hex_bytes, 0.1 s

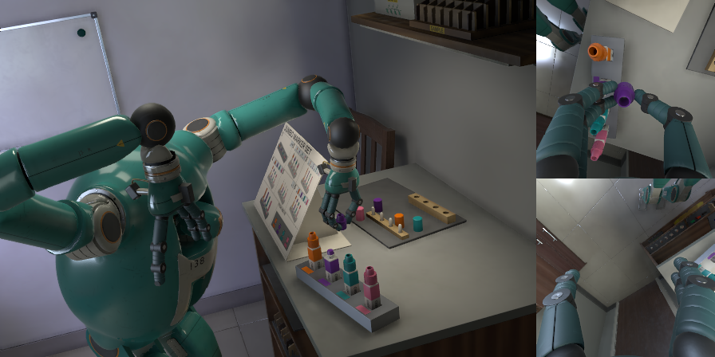R -222 487 920, 0 100 0, 38 0 93, 126, tips 0 -75 146, 12 74 147, -12 74 147. L 86 667 1324, -10 99 10, 84 4 54, 20, tips 0 19 145, 12 -19 146, -12 -18 146. Base. Camera 832, -5 37 93, 99 14 0

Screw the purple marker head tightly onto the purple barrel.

8008008008008008000008008008008008008008008008007CC7428098117FD75FF50800800800800800800800800800800800800
